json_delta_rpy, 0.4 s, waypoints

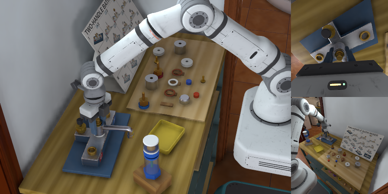R 625 247 80, 1 0 -100, -31 -95 0, 37. Camera 106 1329 1230, 23 -72 -65, -96 -28 -3

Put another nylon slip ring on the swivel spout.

{"arm": {"position": {"x": -0.9, "y": 0.2, "z": -1.7}, "rotation": {"roll": 0.0, "pitch": 0.1, "yaw": 0.0}, "grip": 0.46}}
